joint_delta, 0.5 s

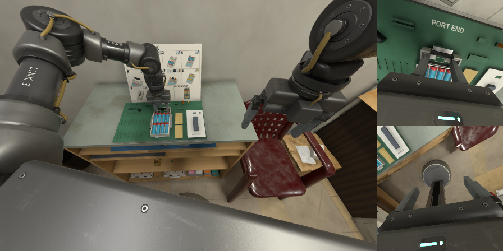R joints 153 21 -118 135 -46 39 -155, 337 -147 1171, 0 0 -100, 0 -100 0, 110. L joints 104 28 -124 94 -63 10 -10, 554 258 912, 0 0 -100, 26 -97 0, 49. Torso joints 744. Base. Camera 121 15 1430, 57 12 -81, 21 -98 0

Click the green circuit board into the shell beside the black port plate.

R498498498496499501497500 L489497498490506497494491 B500500500
